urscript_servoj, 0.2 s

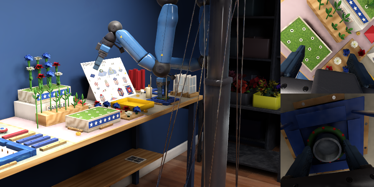R joints 2 -9 100 0 -90 -3, 375 -228 886, 0 0 -100, -1 100 0, 67. L joints 26 -2 138 0 -109 14, 419 378 1152, 42 20 -89, 61 -79 11, 94. Torso joints 845. Base. Camera -957 1899 1425, 57 -80 -21, -81 -58 0
servoj([0.0419, -0.1653, 1.7410, 0.0002, -1.5762, -0.0469]) # right
rq_move(74) # right
servoj([0.4487, -0.0290, 2.4099, 0.0016, -1.9000, 0.2358]) # left
rq_move(0) # left
set_torso([0.845])
set_base([0.000, 0.000, 0.0000])

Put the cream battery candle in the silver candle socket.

servoj([0.0434, -0.1711, 1.8139, -0.0006, -1.6432, -0.0484]) # right
